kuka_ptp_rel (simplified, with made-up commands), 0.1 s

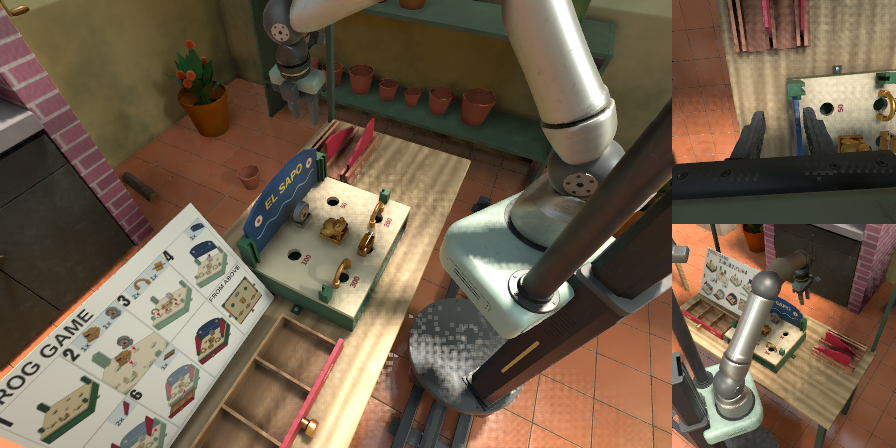R joints -30 34 18 83 -21 68 -71, 490 356 277, 9 -14 -99, -82 -57 0, 41. Torso joints 542. Base. Camera -174 614 752, 56 -28 -78, -46 -89 -1

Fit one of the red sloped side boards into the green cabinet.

PTP_REL {A1 2.66, A2 0.43, A3 -0.42, A4 -0.52, A5 -0.02, A6 -0.48, A7 -3.05}
